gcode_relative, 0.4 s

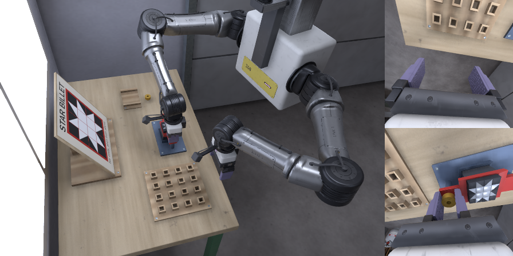R 466 -14 81, 0 0 -100, -30 -95 0, 26. L 411 226 158, 0 0 -100, -25 -97 0, 94. Camera 862 683 1034, -38 -55 -75, -86 51 7

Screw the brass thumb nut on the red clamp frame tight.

T1 G91 G1 X0.0 Y0.0 Z0.0 A0.0 B0.0 C0.0 S38.6
